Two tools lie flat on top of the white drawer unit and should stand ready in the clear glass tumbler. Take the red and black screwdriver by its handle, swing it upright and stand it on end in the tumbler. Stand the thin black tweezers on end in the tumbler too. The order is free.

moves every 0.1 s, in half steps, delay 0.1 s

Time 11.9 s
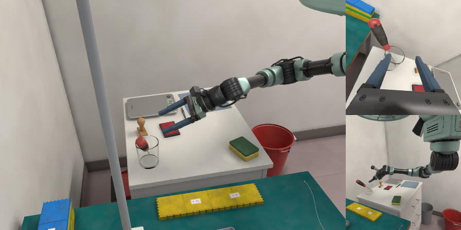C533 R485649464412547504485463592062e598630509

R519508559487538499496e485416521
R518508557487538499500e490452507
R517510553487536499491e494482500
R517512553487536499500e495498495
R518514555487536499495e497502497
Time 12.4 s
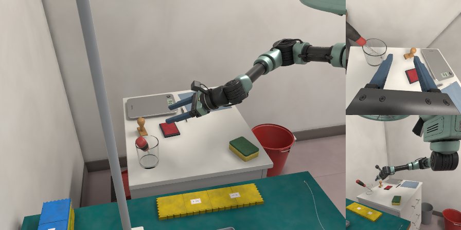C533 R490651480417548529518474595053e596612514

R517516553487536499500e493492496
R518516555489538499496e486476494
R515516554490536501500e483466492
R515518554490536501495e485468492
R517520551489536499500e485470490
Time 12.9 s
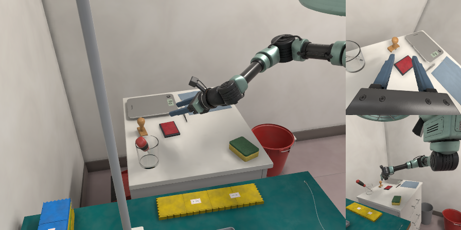C533 R495656495431552550550484585039e593608513

R517520551487538499495e487484489
R517520551488538501500e491504490
R516524548489536499496e490508488
R516528548489536499500e490506488
R515528546488536501497
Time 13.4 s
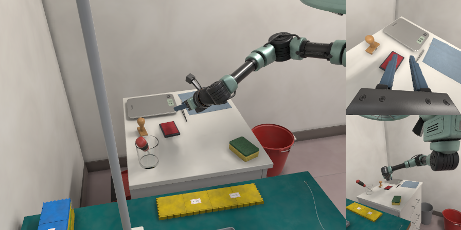C533 R499662509451558565577493564030e590605510

R515530544488536501500
R514534542487536499500
R513538538489536499500
R512544536490534501500
R511546530492528500500
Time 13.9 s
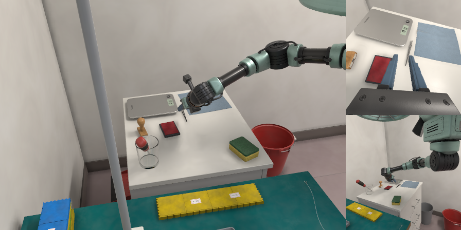C533 R503671520475566571594499534027e587611506

R508546527494522500500
R503538518496514501500
R503526512496508501500
R502514506498504501500
hold
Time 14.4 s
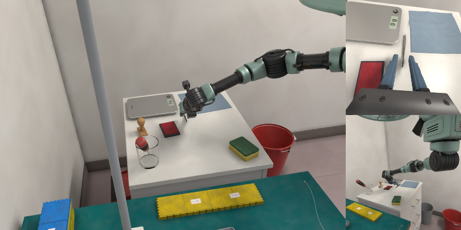C533 R505681526486570570598500519027e584617500

hold
hold
R501506504
R500514506
R500520506
R499522504
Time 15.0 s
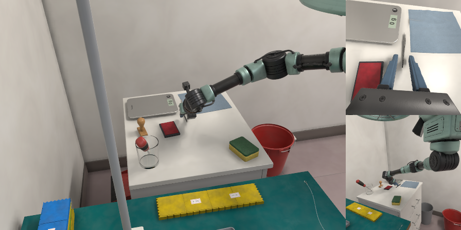C533 R505683527486569571598500519027e584618499

R499518504
R499510502
R500504500
hold
hold
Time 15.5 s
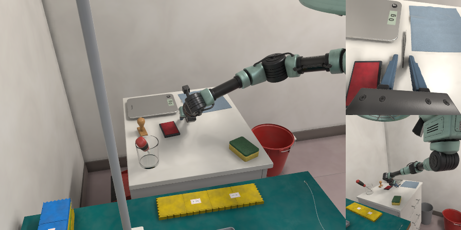C533 R505687527486569571598500519027e584619498

R500500500500500500473
hold
hold
hold
hold
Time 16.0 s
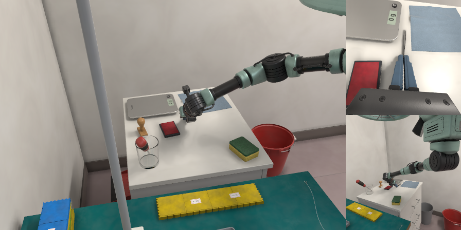C533 R505687527486569571598500519002e584619498

R500492500
R500482500498502501500
R495464497495504504500
R491446492491506505500
R487432485486512508500
R481424478481516514500
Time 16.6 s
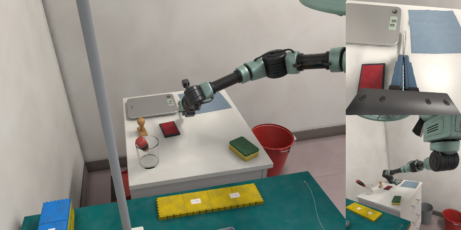C533 R504679527487572568599503516002e584616500

R477426471477516515500
R476434465475518515500
R472440460474518518500
R471446458476518517500
R471450456475518515500
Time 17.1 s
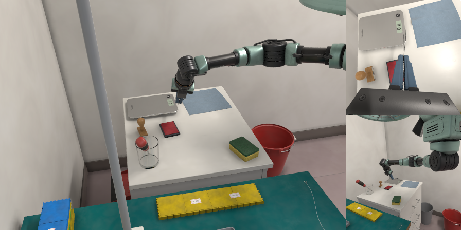C533 R498660518485583553598519498002e581606499

R470454454475518515500
R473460456474518518500
R473462456474520518500
R475466455476520517500
R475468455476518517500
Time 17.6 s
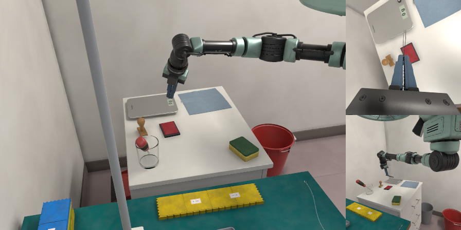C533 R490648506479591535591531474002e577600494

R475470457474518518500
R476472459473518516500
R478476459475518515500
R478478459476518517500
R480482458474518518500
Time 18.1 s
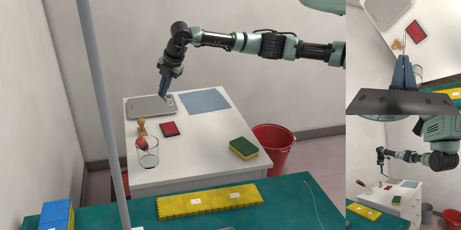C533 R483640494469593517579535450002e576597491

R481484462473518516500
R481484462474518518500
R483486461474518518500
R485490463473518516500
R485492463475518515500
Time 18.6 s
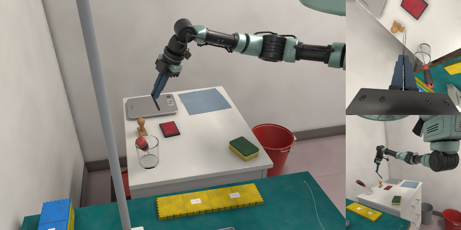C533 R478635483455589501562532429002e578601494

R487494462476518517500
R488496464474518518500
R489498462473518516500e509544504
R488498460474518518500e505572482
R490500457474518518500e500598448
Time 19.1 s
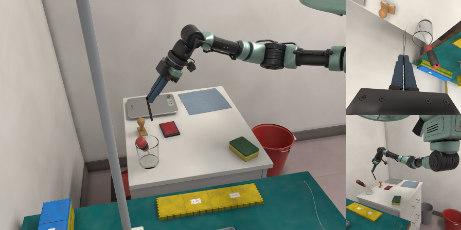C533 R474634472440580489544521413002e580610497

R491506463475518515500e501604425
R494510471479518514500e505586424
R493510477483516513500e508566433
R496506485486512510500e507542450
R497504488491506505500e506524469
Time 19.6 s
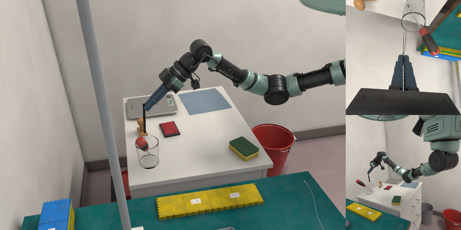C533 R472635463427567484527506404002e581633480

R498500494497502503500e502510485
hold
hold
R500508500
R502522499501500504500
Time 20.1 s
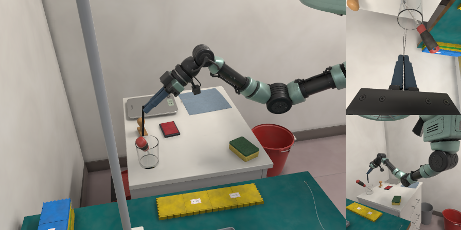C533 R472636461425564483524503403002e582637475

R504540501500500508500
R504554501499500511500
R506562500499500513500
R508566500500500515500
R510560499501500516500
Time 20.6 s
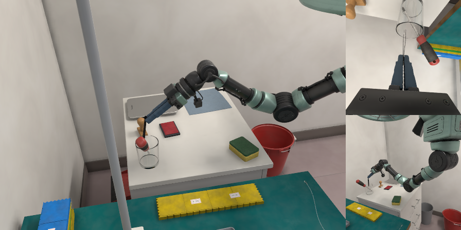C533 R473647462420558483524505403002e589647474

R511552501501500516500
R511540501500500515500
R508530500501500512500
R504518499500500508500
R502510499
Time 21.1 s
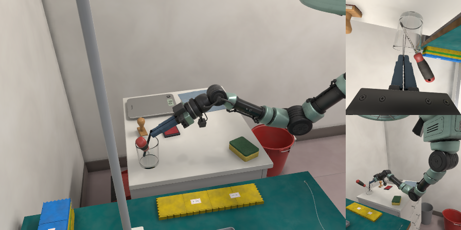C533 R475660462413546484523509403002e601658472

hold
hold
R500500500
R500500500501500502500
hold
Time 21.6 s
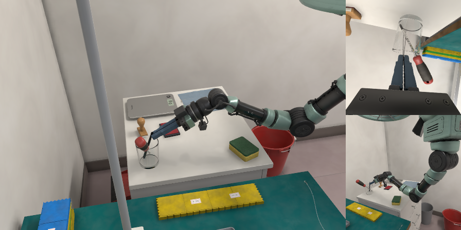C533 R476662461412545484523509403002e602659471

hold
R498500501500500500515
R498500501500500500516
R502494499
R504484501500500500503
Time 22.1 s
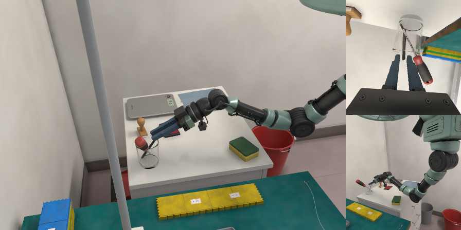C533 R475662462412544484523509403018e602659471

R506474500
R508468498504496499506
R507470490510490499500
R505474482515484500505
R499484473520480498500
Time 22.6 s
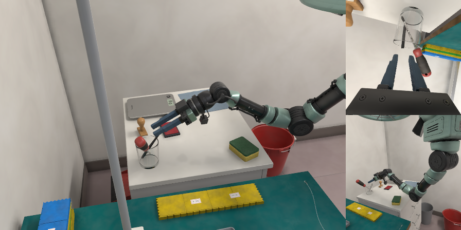C533 R477655461413545482526513404027e601658472

R495492468524476497506
R495498466527474499500
R495496468527474499506
R495496468527474499500
R495496466525474499504
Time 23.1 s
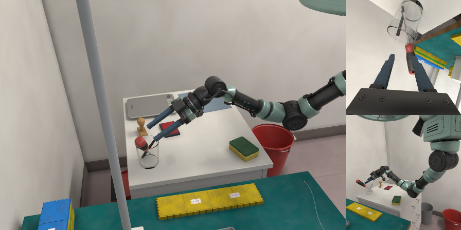C533 R476652452418552474546533418044e596653474

R496498470522478498500
R495498476518482499500
R498498484515486500500
R499500488508490500500
R498500494504496499500
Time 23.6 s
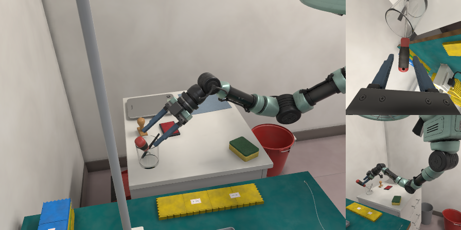C533 R475652445424558470561547436048e590647475

R500498500502500499503
hold
R500500500
hold
hold
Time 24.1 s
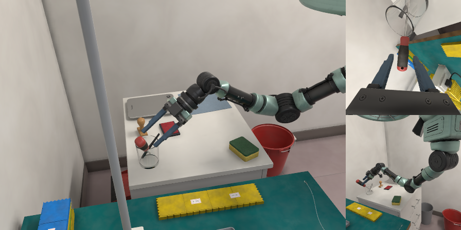C533 R475651444425559470563548438051e589647475

hold
R495504497
R488508495
R481514491498500501500
R476520488
R474520491
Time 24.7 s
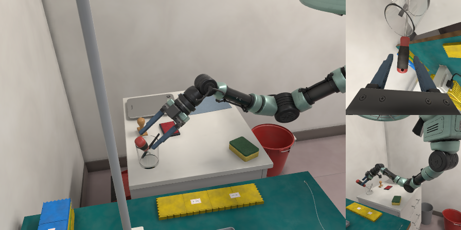C533 R472653443425559469563548438051e588646475

R479516491
R488510493
R495506497
hold
R498500501
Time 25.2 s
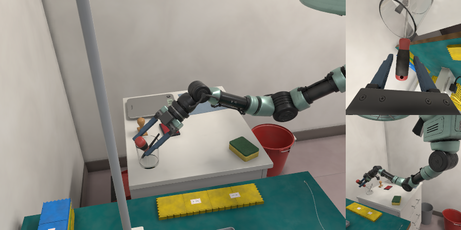C533 R468657441425559469562547438051e586644473

R498500501500500500460
R500500500500500500460
R500500500500500500460
R500500500500500500467
hold
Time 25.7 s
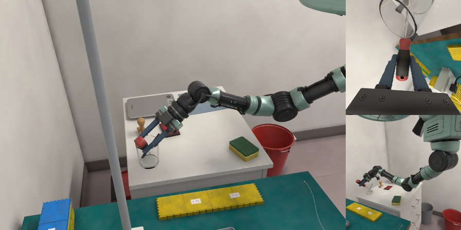C533 R467657441425558469562547438031e586643473

R501498502498500501500
R501496504496500499500
R500494506494500500500
R498492509492500500500
R499492511492500500500
